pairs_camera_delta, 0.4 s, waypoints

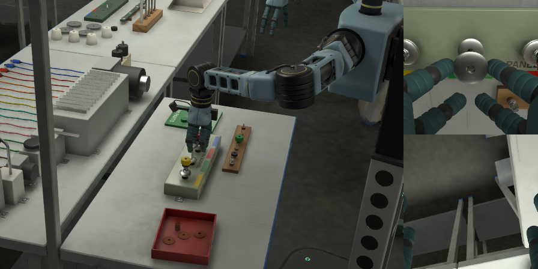R 263 -390 2230, -6 88 47, -48 39 -79, 112, tips 19 -66 131, 19 66 131, -19 66 131, -19 -66 131. L -10 32 1789, -6 88 48, 23 -45 86, 27, tips 18 21 131, 19 -22 131, -19 -12 129, -19 12 128. Base. Camera 981, 6 -88 -47

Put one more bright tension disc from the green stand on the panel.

R: position x=+0 y=+0 z=+0 rotation rx=+0.0 ry=+0.0 rz=+0.1 | L: position x=+0 y=+3 z=+2 rotation rx=+0.0 ry=+0.0 rz=+0.0 grip=-15 thumb thumb_x=+0 thumb_y=-6 thumb_z=-2 index index_x=+0 index_y=+9 index_z=-2 middle middle_x=+0 middle_y=+0 middle_z=-1 ring ring_x=+0 ring_y=+0 ring_z=+0 | base forward=+0 left=+0 turn_left=+0.0
